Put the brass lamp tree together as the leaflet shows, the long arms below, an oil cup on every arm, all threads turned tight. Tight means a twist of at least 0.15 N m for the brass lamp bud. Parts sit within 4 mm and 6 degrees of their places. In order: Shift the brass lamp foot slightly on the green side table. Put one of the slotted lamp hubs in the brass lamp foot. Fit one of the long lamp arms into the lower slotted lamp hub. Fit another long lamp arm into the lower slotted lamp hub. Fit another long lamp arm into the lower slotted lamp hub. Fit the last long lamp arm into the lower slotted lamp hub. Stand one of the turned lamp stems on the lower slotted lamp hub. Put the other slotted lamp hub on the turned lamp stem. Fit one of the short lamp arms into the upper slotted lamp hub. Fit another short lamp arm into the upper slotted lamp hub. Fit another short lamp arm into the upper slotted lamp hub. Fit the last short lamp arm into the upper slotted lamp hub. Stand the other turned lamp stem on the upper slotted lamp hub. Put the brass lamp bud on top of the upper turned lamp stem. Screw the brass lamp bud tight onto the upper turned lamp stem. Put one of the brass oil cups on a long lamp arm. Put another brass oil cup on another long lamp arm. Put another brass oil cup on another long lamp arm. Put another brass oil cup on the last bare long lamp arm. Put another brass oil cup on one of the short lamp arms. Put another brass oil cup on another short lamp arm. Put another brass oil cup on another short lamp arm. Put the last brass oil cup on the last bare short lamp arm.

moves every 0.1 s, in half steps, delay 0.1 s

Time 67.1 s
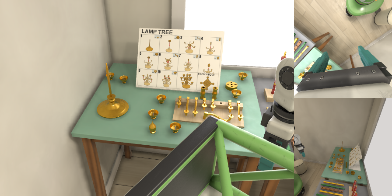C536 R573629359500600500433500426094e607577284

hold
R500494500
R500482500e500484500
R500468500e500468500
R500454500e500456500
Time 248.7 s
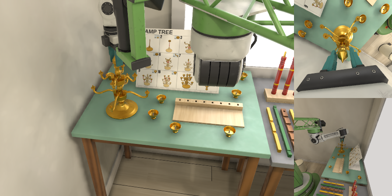C536 R464632492499600500554500416041e546558488

R503442500501498498504e506476492
R514434498500488500500e520492497
R533436492500474500515e537498497
R568456477500456500500e570498491
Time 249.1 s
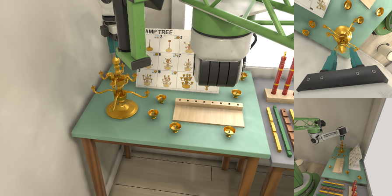C536 R465621491500600500557500418041e548554487

R595482457500440500511e594500486
R603526453500430500500e600522488
R591566455500424497500e588546494
R571600462500424497500
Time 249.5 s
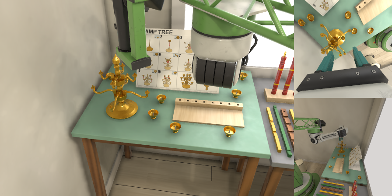C536 R482617485499600500584501446060e565556485

R553618471498428499500
R540626479498436499500
R532630483500444500500
R525630486500454500500
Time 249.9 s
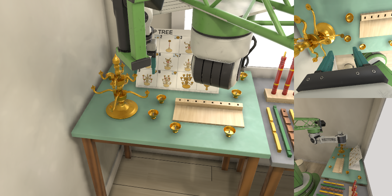C536 R494640478500600500600500495060e576571485

R523630489500462500500
R519624491500470500500
R515614493500478500500
R509588494500486500500
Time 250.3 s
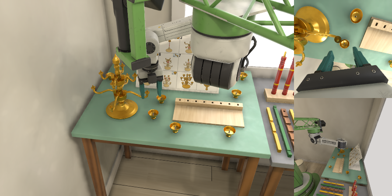C536 R499667476500600500597500524060e578586486

R505560496500492500500
R503530500502496501500
hold
R500500500
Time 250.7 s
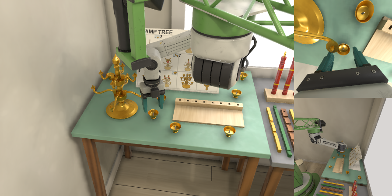C536 R500681475500600500595500531060e577595486

hold
hold
R500516500
R501532498
R501536498
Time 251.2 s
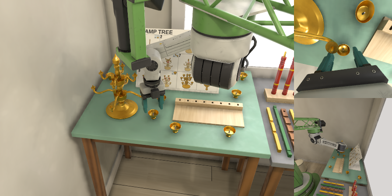C536 R500683475500600500595500531060e577595485

R500530500
R500518500
hold
hold
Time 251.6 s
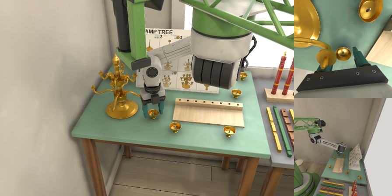C536 R500689475500600500595500531060e576599485

R500498500500500497460
R500498500500500497460
R500500500500500500460
hold
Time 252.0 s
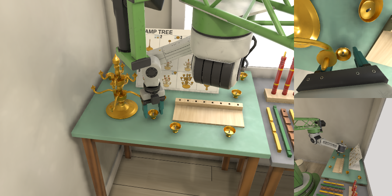C536 R500689475501600500595499531060e576599486

R501500498500498500460
R500498500500498500460
R500498500500500500490
R500500500500502500490
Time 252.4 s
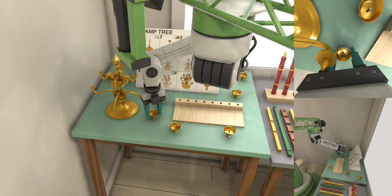C536 R500689475500600500595500532046e576599485

R500500500500500500490
hold
hold
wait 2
R498482499
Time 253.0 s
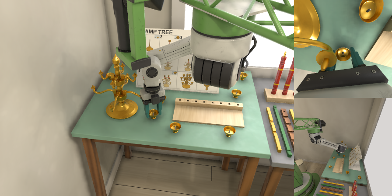C536 R500689475500600500595500531046e576599485

R497462498
R487436493
R472418487
R449404475
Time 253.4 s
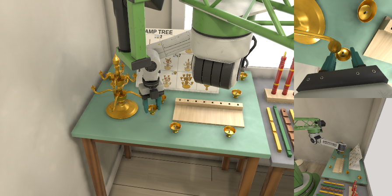C536 R498680474500600500595500531046e576595486

R427402468503500500500
R417402465
R414404463503500500500
R408412461503500500500
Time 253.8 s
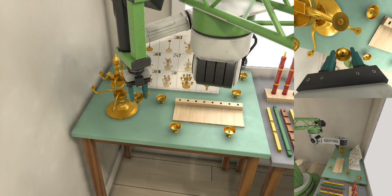C536 R484659468501600502595499531046e563584490

R402428459503500500500
R405470461e388496501
R415514464502500501500
R446542476502500501500
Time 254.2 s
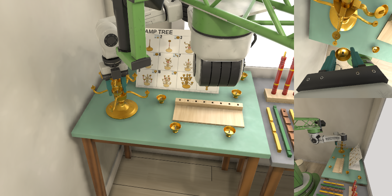C536 R464649460501600503595498531046e540578492

R477546488
R496530499
hold
R502500501
